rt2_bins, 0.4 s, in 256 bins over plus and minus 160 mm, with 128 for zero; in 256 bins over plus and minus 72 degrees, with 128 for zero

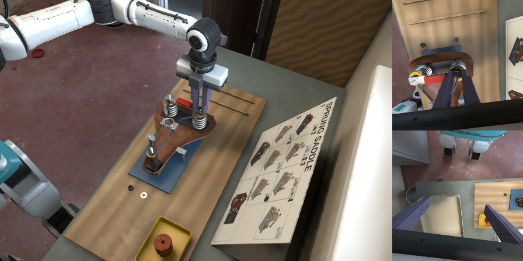R 342 -6 389, 0 0 -100, 0 100 0, 128. L 405 587 158, 0 0 -100, 98 18 0, 18. Base. Camera 746 100 870, -34 47 -81, 79 61 2

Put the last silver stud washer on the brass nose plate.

0 128 128 128 128 128 128 0 128 128 137 128 128 128 190 128 128 128
